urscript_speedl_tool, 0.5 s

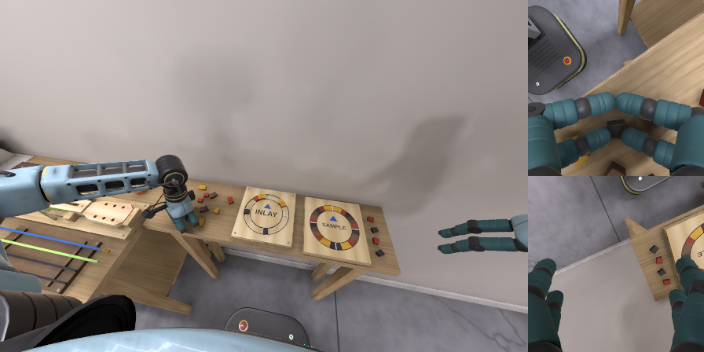R 408 337 96, 0 100 0, -82 0 57, 112, tips 19 -66 131, 19 66 131, -19 66 131, -19 -66 131. L -269 541 272, -16 98 -15, -69 0 72, 0, tips 19 7 109, 19 -8 109, -19 -13 109, -19 13 109. Base. Camera 545, 0 75 67, 100 0 0

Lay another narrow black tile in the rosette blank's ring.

speedl(in_tool([0.000, 0.000, 0.000, 0.00, 0.00, 0.00]), a=5) # right
rq_move(0) # right
set_thumb([0.000, 0.000, 0.000]) # right
set_index([0.000, 0.000, 0.000]) # right
set_middle([0.000, 0.000, 0.000]) # right
set_ring([0.000, 0.000, 0.000]) # right
speedl(in_tool([-0.009, -0.010, -0.043, 0.00, 0.00, 0.00]), a=5) # left
rq_move(255) # left
set_thumb([0.000, 0.001, -0.003]) # left
set_index([0.000, 0.002, -0.006]) # left
set_middle([0.000, 0.014, -0.006]) # left
set_ring([0.000, -0.012, -0.006]) # left
set_base([0.000, 0.000, 0.000])
